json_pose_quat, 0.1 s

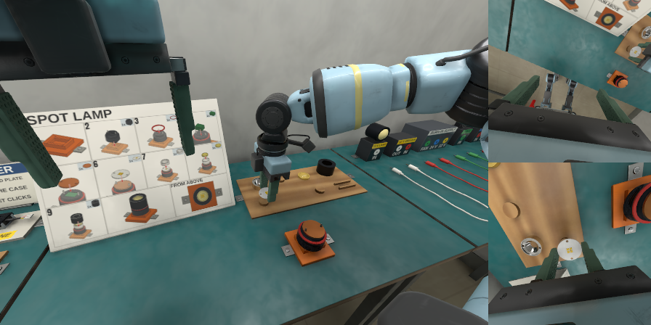R 533 -270 60, 0 1 -100, -98 21 0, 44. L 432 -12 289, 0 0 -100, 0 -100 0, 110. Base. Camera 239 -42 377, 75 -40 -53, -47 -88 0
{"right": {"position": [0.533, -0.270, 0.060], "rotation": [0.004, -0.629, 0.777, 0.001], "gripper": 0.044}, "left": {"position": [0.432, -0.012, 0.289], "rotation": [0.000, 1.000, 0.000, -0.001], "gripper": 0.110}, "base": [0.000, 0.000, 0.000]}

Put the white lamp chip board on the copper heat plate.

{"right": {"position": [0.494, -0.275, 0.080], "rotation": [0.003, -0.632, 0.775, 0.001], "gripper": 0.040}, "left": {"position": [0.431, -0.012, 0.289]}}
